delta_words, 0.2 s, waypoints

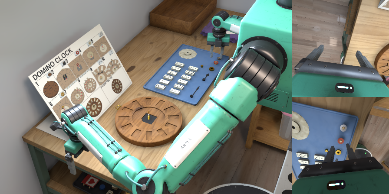R 350 1089 1649, 0 100 -1, 99 0 -15, 38. L -247 1033 895, 0 100 0, 49 0 87, 110. Base. Camera 1155, -1 64 77, 100 2 0

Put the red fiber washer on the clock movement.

R right 7 down 17 away 8 tipaway 0 L right 0 B500501500
